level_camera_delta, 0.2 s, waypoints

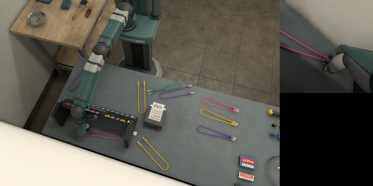R -399 1233 254, 10 96 25, -35 27 -90, 0, tips 15 39 124, 17 51 125, 6 44 68. Base. Camera 2090, -5 93 38, 100 5 0

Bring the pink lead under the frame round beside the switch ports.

R498500489495500503500t500504499i500497499m500500500
